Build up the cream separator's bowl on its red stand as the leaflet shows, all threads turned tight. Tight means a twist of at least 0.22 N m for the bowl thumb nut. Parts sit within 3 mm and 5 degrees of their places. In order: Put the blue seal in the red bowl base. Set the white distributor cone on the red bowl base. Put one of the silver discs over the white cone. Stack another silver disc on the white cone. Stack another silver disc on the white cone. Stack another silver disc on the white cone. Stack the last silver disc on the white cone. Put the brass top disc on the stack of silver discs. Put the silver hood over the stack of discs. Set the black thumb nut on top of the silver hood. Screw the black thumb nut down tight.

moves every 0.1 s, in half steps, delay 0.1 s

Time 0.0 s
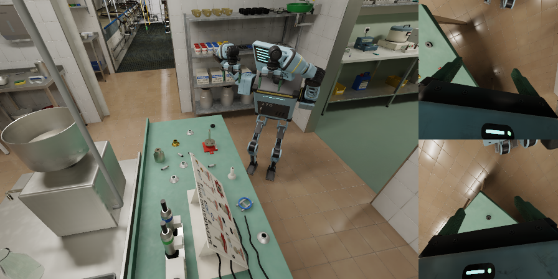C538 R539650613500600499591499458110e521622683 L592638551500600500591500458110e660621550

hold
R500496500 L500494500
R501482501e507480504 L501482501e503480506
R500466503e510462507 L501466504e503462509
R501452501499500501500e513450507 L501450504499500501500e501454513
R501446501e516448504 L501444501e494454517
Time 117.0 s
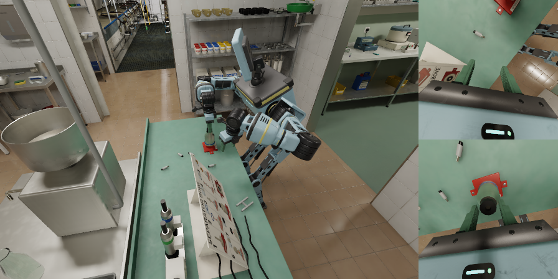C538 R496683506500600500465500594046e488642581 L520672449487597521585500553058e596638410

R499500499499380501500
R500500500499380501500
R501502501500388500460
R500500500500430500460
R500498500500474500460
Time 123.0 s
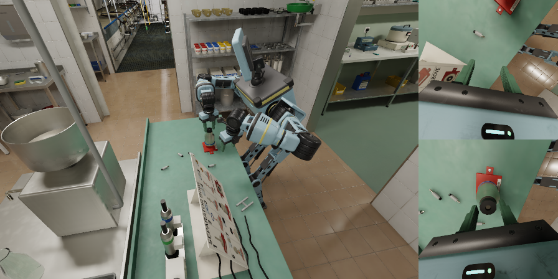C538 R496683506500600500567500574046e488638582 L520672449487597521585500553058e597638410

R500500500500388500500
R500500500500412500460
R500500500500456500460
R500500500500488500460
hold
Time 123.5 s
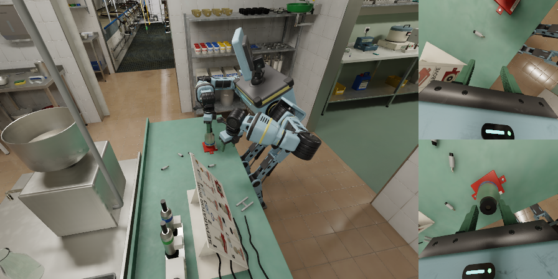C538 R496683506500600500512500599046e488640581 L520672449487597521585500553058e597638410

hold
R500500500500500500460
hold
hold
R500500500500522500500e501488501
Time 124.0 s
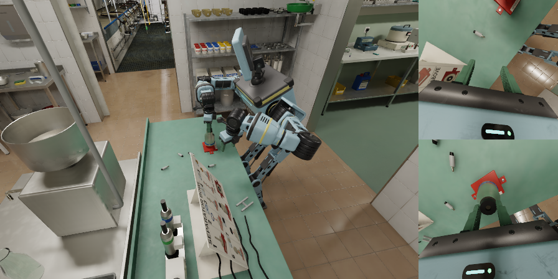C538 R496683506500600500512500599034e488640581 L520672449487597521585500553058e597638410

R500500500500562500500
R500500500500590500500
R500500500500600500500
R500500500500600500500e501486504
R500500500500600500500
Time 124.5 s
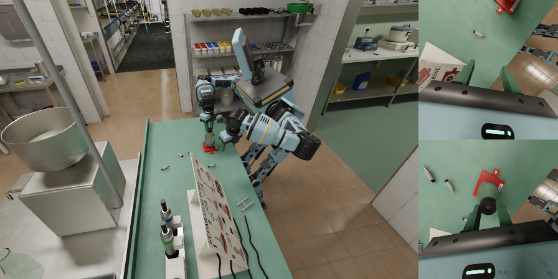C538 R496683506500600500577500564034e488638582 L520672449487597521585500553058e597638410

R500500500501602499500
R500500500501602499500e501488499
R500500500501600499500
R500500500501600499500e506480497
R500500500501600499500
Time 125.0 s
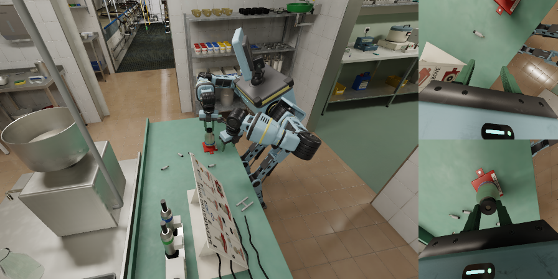C538 R496683506499600500597500476034e489634583 L520672449487597521585500553058e597638410

R500500500501600499500
R500500500501594499500
R500500500501578499500e504488499
R500500500501568499500
R500500500500566500500
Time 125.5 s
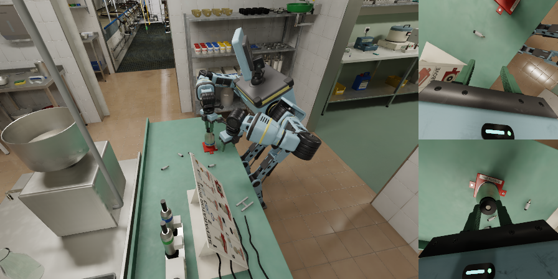C538 R496683506500600500548500412034e490631582 L520672449487597521585500553058e597638410

R500500500500568500500e504486499
R500500500500568500500
R500500500500568500500
R500500500500568500500
R500500500500568500500e506484500
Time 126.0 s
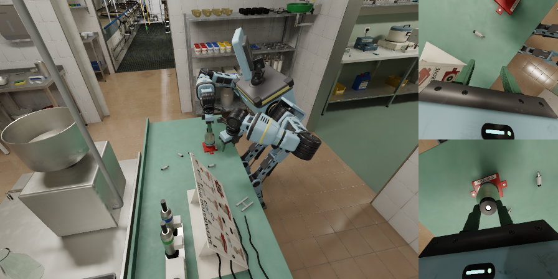C538 R496683506500600500497500400035e491628583 L520672448487597521585500553058e597638410

R500500500500566500500
R500500500500554500500
R500500500500530500500
hold
hold
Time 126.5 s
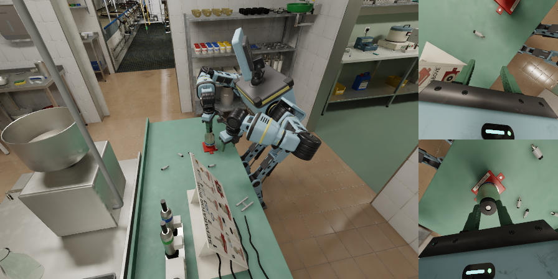C538 R496683506500600500464500407035e491626583 L520672448487597521585500553058e597638410

R500500500500504500513
hold
hold
hold
R500494500
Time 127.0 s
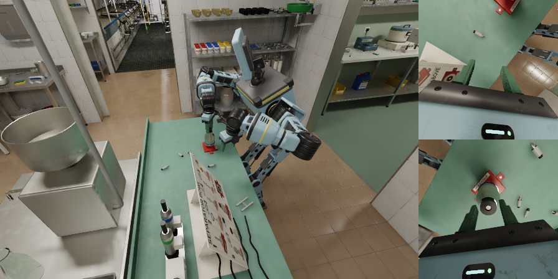C538 R496683506500600500462500407048e491626583 L520672449487597521585500553058e597638410

R500470500
R497448506
R491450537e498472535
R487468572e487476569
R482482596e481484592
